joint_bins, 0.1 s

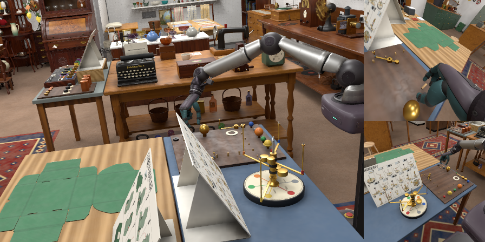R joints 37 71 26 45 18 59 -62, 697 -180 93, -14 24 -96, 87 49 0, 22, tips 15 21 124, 15 73 125, 6 43 74, -10 40 66, -21 39 60. Torso joints 668. Base. Camera 773 1422 736, -1 -93 -36, -99 5 -9

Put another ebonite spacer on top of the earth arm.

128 132 127 123 128 127 129 59 128 128 128 128 128 128 128 128 128 128 128 128 128 128 128 128 128 128 128
